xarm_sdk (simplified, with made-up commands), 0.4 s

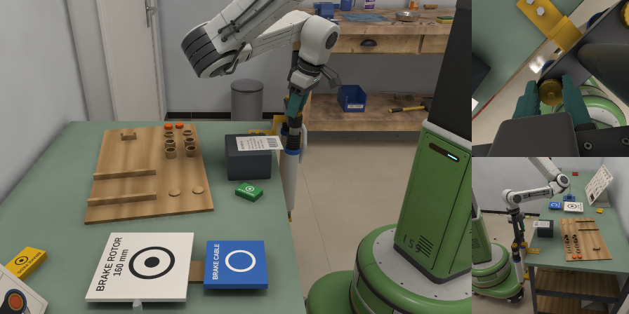R 243 -308 108, 13 -20 -97, -86 -52 -1, 30. Base. Camera 840 590 558, -36 -79 -49, -91 42 0
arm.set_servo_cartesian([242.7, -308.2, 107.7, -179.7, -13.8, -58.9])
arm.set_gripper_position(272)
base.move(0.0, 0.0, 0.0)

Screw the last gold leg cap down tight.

arm.set_servo_cartesian([240.6, -309.5, 107.4, -179.7, -13.8, -96.1])
arm.set_gripper_position(183)
